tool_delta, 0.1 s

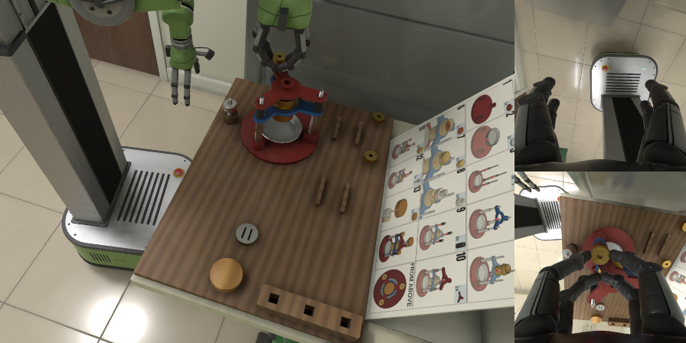R 71 492 623, 0 100 0, 99 0 -14, 22, tips 18 -19 146, 18 19 146, -18 7 142, -18 -6 142. L -171 831 918, 0 100 0, -11 0 -99, 126, tips 18 74 147, 18 -74 147, -18 -74 147, -18 74 147. Base. Camera 1526, 5 81 58, 100 -6 0

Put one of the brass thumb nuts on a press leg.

R502493500500500548485t500511496i500484494m500497499r500503499 L500500500500500500500 B500500500
